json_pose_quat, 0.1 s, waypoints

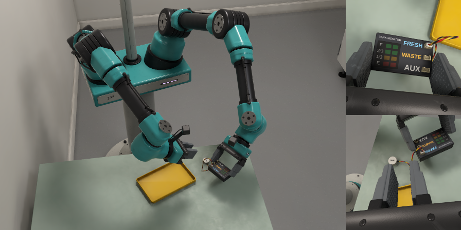R 734 -9 160, -6 83 -56, 100 7 0, 20. L 783 100 80, 29 -74 -60, -93 -36 -1, 79. Camera 1672 -392 1312, -68 24 -69, 35 93 -3
{"right": {"position": [0.734, -0.009, 0.160], "rotation": [0.346, -0.600, -0.646, -0.320], "gripper": 0.020}, "left": {"position": [0.783, 0.100, 0.080], "rotation": [0.249, 0.738, -0.507, 0.369], "gripper": 0.079}}

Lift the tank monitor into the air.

{"right": {"position": [0.736, 0.022, 0.146], "rotation": [0.367, -0.569, -0.664, -0.317], "gripper": 0.021}, "left": {"position": [0.762, 0.108, 0.092], "rotation": [0.282, 0.705, -0.534, 0.372], "gripper": 0.069}}
